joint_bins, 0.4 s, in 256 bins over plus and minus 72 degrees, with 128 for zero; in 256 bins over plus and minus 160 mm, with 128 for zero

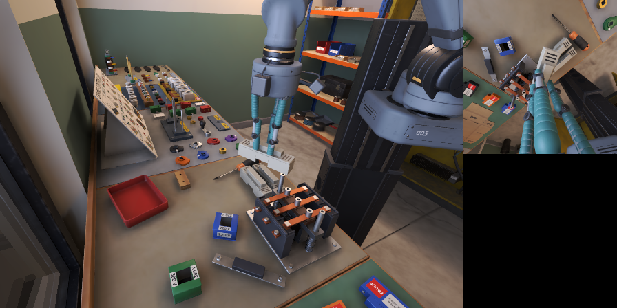R joints 25 64 23 116 -13 48 -44, 211 -389 1061, -1 0 -100, -84 -55 0, 30. Torso joints 881. Base. Camera 712 -408 1345, -83 -11 -54, -16 99 4

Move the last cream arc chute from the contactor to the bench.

136 130 145 114 129 124 160 27 128 128 128 128
